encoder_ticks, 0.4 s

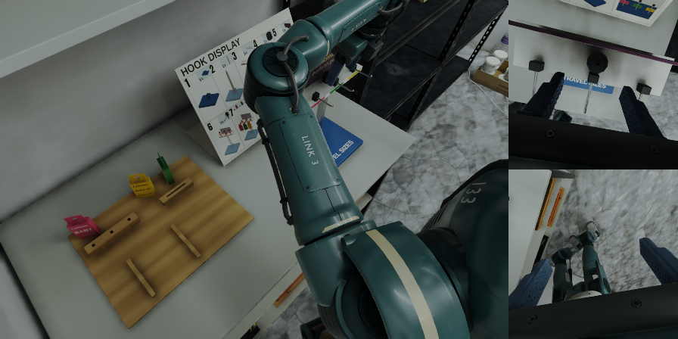R joints 149 73 -118 112 -61 111 -118, 330 -351 371, -3 2 -100, -37 -93 -1, 110. L joints 106 5 -94 69 -88 94 -89, 543 3 282, 21 11 -97, 48 -88 0, 70. Torso joints 452. Base. Camera 3 365 756, 56 -15 -81, -28 -96 -2
3745,2879,704,3325,1351,3314,708,110,3252,2110,981,2835,1042,3116,1038,70,452,0,0,2048

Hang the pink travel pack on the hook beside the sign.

3745,2880,704,3325,1351,3314,708,110,3266,2053,1002,2901,1083,3151,1261,70,452,0,0,2048
